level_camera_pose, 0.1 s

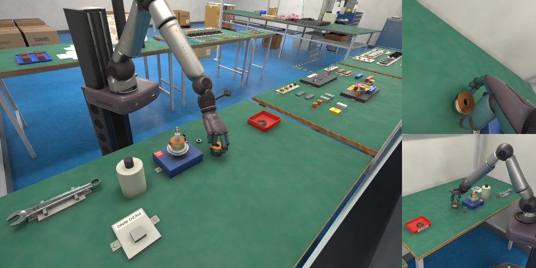R 85 499 634, 0 100 0, 48 1 -88, 62, tips 15 8 124, 23 85 125, 6 85 125, -10 40 66, -22 39 59. Base. Camera 542, 2 58 82, 100 -4 0
R521625409500600500548501412062t500500500i500500500m500500500r500500500l500500500 B500500500

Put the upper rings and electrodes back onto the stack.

R521627409m500501500r500500499
